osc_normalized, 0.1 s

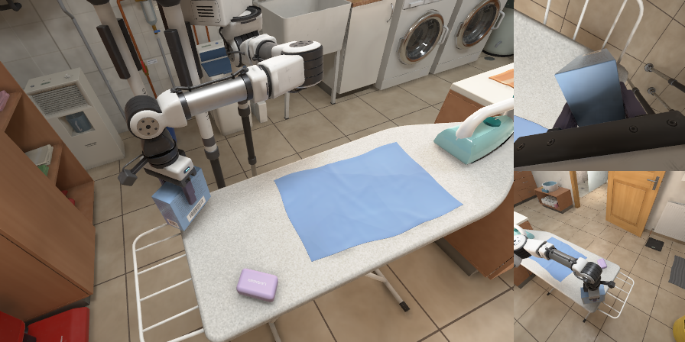R 292 -528 978, 2 -1 -100, -100 9 -2, 55. Camera 664 -823 1469, -33 62 -71, 92 38 -9

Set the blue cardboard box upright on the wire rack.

[0.006, -0.093, 0.015, -0.009, -0.012, 0.148, 0.05]
